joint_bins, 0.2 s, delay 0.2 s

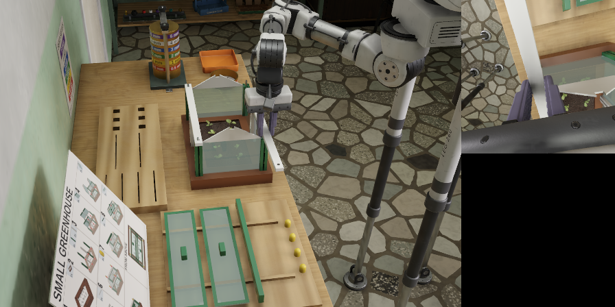R joints 52 94 -76 126 101 -99 -15, 610 71 190, 1 0 -100, 100 1 1, 19. Torso joints 637. Base. Camera 906 1211 1013, -14 -78 -61, -99 17 1

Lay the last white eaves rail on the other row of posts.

153 125 130 128 127 125 104 0 127 128 128 128
